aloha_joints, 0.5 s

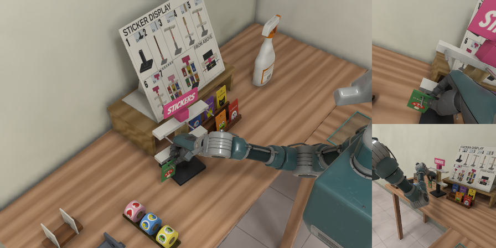R joints 33 8 -47 101 -4 -78 63, 585 84 136, 24 25 -94, 97 -14 21, 0, tips 15 39 125, 16 56 127, 6 44 68, -10 41 61, -21 40 55. Torso joints 814. Base. Camera -74 661 1209, 50 -48 -72, -70 -72 -1
[0.580, 0.140, -0.818, 1.770, -0.063, -1.368, 1.092, 0.00, 0.015, 0.039, 0.125, 0.016, 0.056, 0.127, 0.006, 0.044, 0.068, -0.010, 0.041, 0.061, -0.021, 0.040, 0.055, 0.814, 0.000, 0.000, 0.000]

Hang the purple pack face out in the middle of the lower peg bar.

[0.584, 0.138, -0.816, 1.784, -0.061, -1.386, 1.088, 0.05, 0.015, 0.032, 0.125, 0.015, 0.061, 0.125, 0.006, 0.044, 0.072, -0.010, 0.040, 0.064, -0.021, 0.040, 0.057, 0.814, 0.000, 0.000, 0.000]
